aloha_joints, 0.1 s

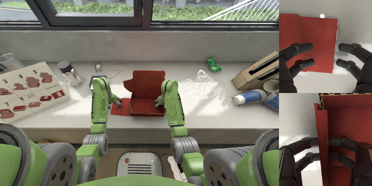R joints -6 -17 55 66 133 131 49, 468 -159 10, 1 0 -100, 2 100 0, 5, tips 18 -11 128, 18 10 126, -18 11 127, -18 -11 128. L joints 4 -3 29 85 128 146 29, 471 196 13, -2 -11 -99, 2 99 -11, 46, tips 19 31 131, 18 -31 130, -18 -31 130, -18 31 131. Torso joints 707. Base. Head 1 56. Camera 101 3 742, 56 1 -83, 2 -100 0
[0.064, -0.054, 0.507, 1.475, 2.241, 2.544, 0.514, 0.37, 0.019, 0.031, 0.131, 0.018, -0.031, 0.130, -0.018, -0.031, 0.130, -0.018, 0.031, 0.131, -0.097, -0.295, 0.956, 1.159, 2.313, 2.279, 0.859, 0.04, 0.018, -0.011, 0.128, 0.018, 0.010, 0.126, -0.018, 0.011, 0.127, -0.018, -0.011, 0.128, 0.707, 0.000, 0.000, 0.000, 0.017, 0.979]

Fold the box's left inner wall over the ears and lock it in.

[0.061, -0.052, 0.494, 1.482, 2.251, 2.520, 0.533, 0.37, 0.019, 0.032, 0.131, 0.018, -0.031, 0.130, -0.018, -0.031, 0.130, -0.018, 0.031, 0.131, -0.094, -0.286, 0.937, 1.153, 2.327, 2.262, 0.872, 0.00, 0.018, 0.005, 0.117, 0.018, -0.012, 0.112, -0.018, -0.013, 0.111, -0.018, 0.013, 0.110, 0.706, 0.000, 0.000, 0.000, 0.018, 0.979]
